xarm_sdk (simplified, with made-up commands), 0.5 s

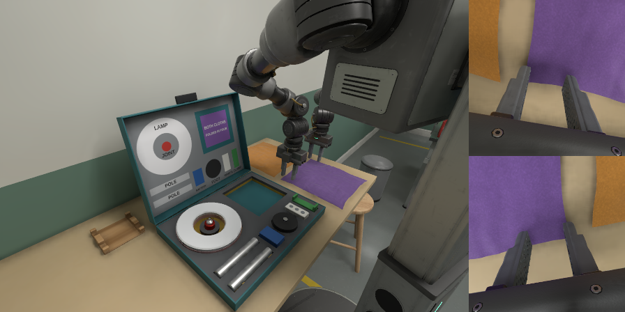R 452 -231 29, 0 0 -100, 95 31 0, 36. L 386 -15 29, 0 0 -100, -95 -31 0, 36. Base. Camera -225 582 546, 77 -43 -47, -48 -88 2
right.set_servo_cartesian([452.3, -230.9, 28.6, 179.8, -0.2, 108.3])
right.set_gripper_position(278)
left.set_servo_cartesian([386.0, -15.1, 29.3, -179.8, 0.1, -71.7])
left.set_gripper_position(281)
base.move(0.0, 0.0, 0.0)

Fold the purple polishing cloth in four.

right.set_servo_cartesian([451.4, -230.8, 12.5, 180.1, 0.2, 108.3])
left.set_servo_cartesian([386.8, -17.2, 11.9, -179.8, 0.1, -72.0])
base.move(-0.1, 0.0, 0.0)
